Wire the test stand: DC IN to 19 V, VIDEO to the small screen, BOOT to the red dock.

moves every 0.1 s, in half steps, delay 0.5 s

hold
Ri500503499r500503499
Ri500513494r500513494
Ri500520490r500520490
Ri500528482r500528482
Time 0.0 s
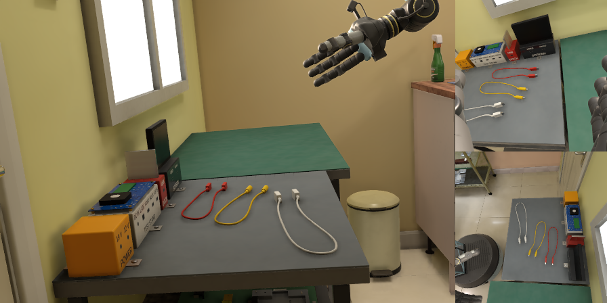C511 R560506561407534489502536593152t500408676i530590678m500590678r470590678e651373589

Ri500522485r500522485
Ri500515489r500515489
Ri500507494r500507494
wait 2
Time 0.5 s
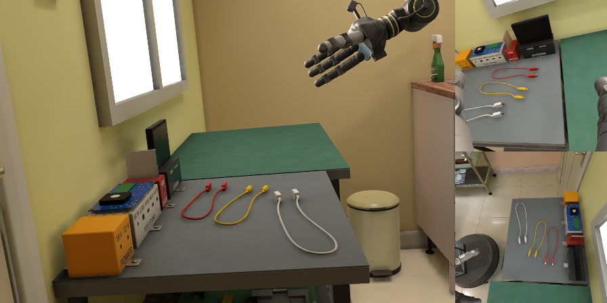C511 R560506561407534489502536593152t500408676i530601674m500590678r470601674e651373589

R497500495498500493500t500504500m500497500
R493502489494498486500t500507500m500493500
R487504481490498476500t500510500m500490500
R482508478489500467500t500511500m500490500
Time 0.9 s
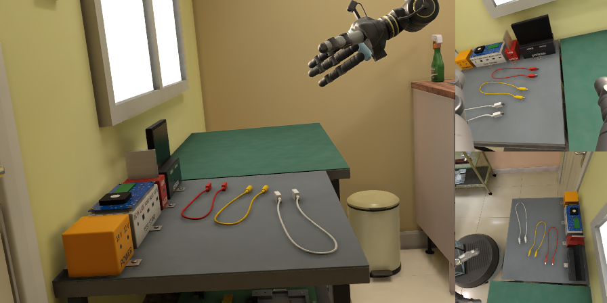C511 R560506561407534489502536593152t500407676i530623659m500590678r470623659e651373589

R476510474488502463500t500510499m500490499
R476512470489504461500t500508499m500489499
R476514470489508461500t500506499m500489499e478462448
R476514470488510463500t500506500m500490500e476472453
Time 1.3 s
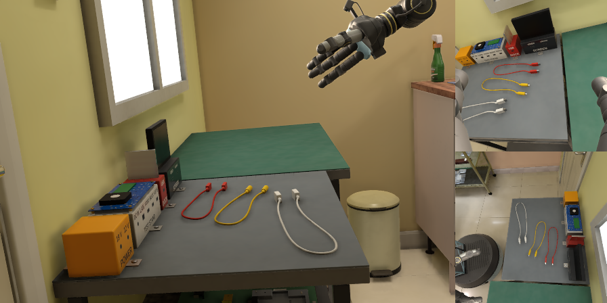C511 R559507559409540487504539592149t500413676i530620661m500585679r470620661e650370586

R473516471490514464500t500507500m500490500e467478455
R472520469492516464500t500508500m500489500e459484455
R470522468494518465500t500508500m500488500e448488449
R472524469495520467500t500509500m500488500e439490440
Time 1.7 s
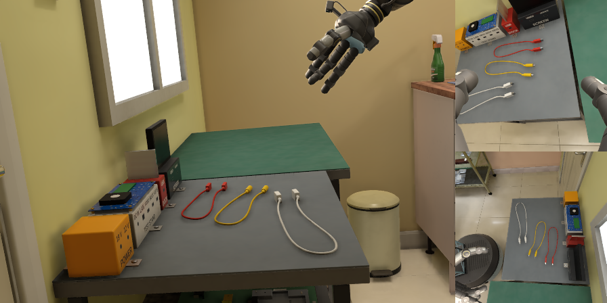C511 R555510554420558485515544589126t500423676i530620661m500573678r470620661e645360574

R473522471496520470500t500509500m500488498
R475520472497520474500t500509500m500488493
R478518475501520477500t500509500m500488488
R482518478502518480500t500509500m500489485
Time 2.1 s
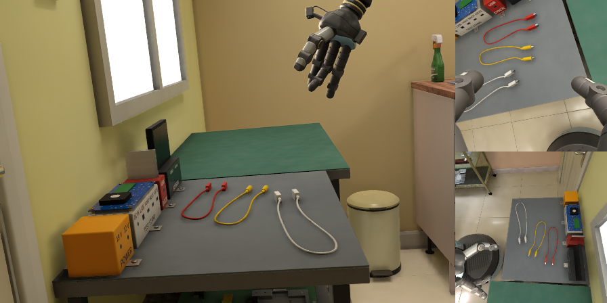C511 R549515547439578486538544581104t500431676i530620661m500559678r470620661e639356566

R479516479501518482500t500509500m500490489
R482516482501518482500t500510496m500491494
R480518482503518482500t500511491m500490498
R482518478505518485500t500511486m500490499
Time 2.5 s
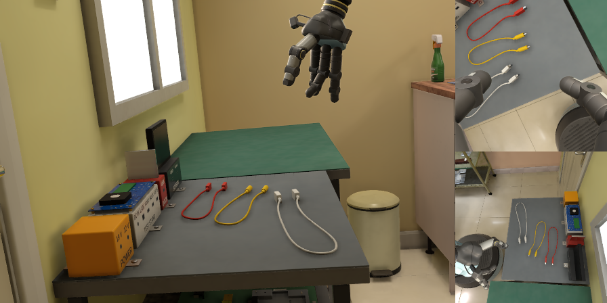C511 R545519542453588491556538574082t500439676i530620661m500545675r470620661e626355554

R482518478506520485500t500511485m500495500e449510424
R479520479506522485500t500510489m500495500
R477524479507524483500t500509494
R474526474510526482500t500507499e447528426
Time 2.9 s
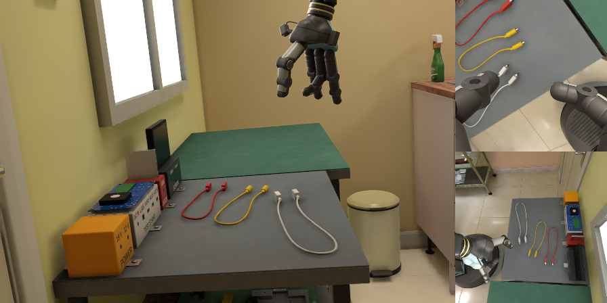C511 R540524537466594497572528563056t500451674i530620661m500530660r470620661e615355540

R473528471511528483500t500506501e446534428
R473532471513532483500t500505501e445542433
R469534470515534486500t500506500e445546440
R469536470517534486500t500505500e446552449
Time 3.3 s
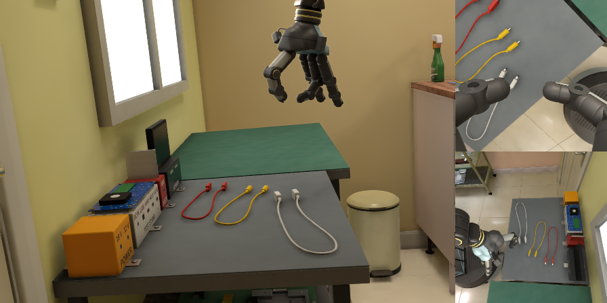C511 R536528533477597504584518552033t500466658i530620661m500522660r470620661e604357526

R471536471518532489500t500501499m500498499e448556457
R471536471519532491500t500502498i500502498m500494497r500502498e450560466
R471538471521534494500t500502500i500505496m500501500r500505496e452564471
R471540472521534494500t500502500i500504496m500498500r500504496e451570460
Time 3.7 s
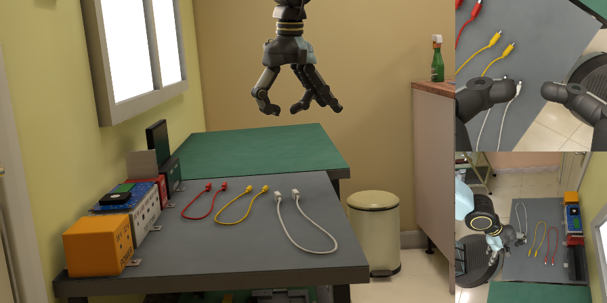C511 R531534527492599515594503533025t500472658i530620661m500521660r470620661e593364512

R469540472523532494500t500501501i500505496m500503502r500505496e454572443
R469542470522530496500i500505496r500505496e455576447
R471544472521530500500i500503497r500503497e459578461
R473544477518526501500i500503497r500503497e465574464
